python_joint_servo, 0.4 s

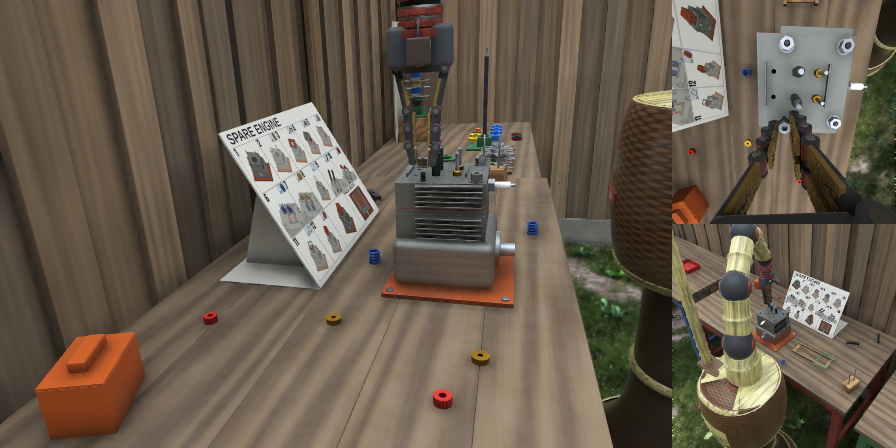R joints -33 18 31 86 0 45 -61, 526 326 223, 0 -1 -100, -100 -8 0, 15. Torso joints 271. Base. Camera 405 1088 381, 31 -89 -33, -95 -31 -7
arm.servo_j([-0.581, 0.318, 0.549, 1.492, -0.004, 0.782, -1.064])
arm.gripper.move(0.015)
torso.move(0.271)
base.move(0.000, 0.000, 0.000)

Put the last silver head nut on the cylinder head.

arm.servo_j([-0.582, 0.326, 0.554, 1.490, -0.005, 0.772, -1.063])
arm.gripper.move(0.008)
